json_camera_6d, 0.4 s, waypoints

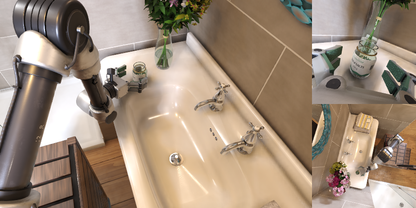R -89 -125 933, 61 -48 63, 79 48 -39, 111. Camera 1522, 1 -65 -76
{"arm": {"position": [-0.089, -0.125, 0.933], "rotation": [0.114, -0.734, -0.670, 0.785, 0.480, -0.392], "gripper": 0.111}}

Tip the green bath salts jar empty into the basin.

{"arm": {"position": [-0.068, -0.139, 0.957], "rotation": [0.117, -0.735, -0.668, 0.785, 0.480, -0.391], "gripper": 0.101}}
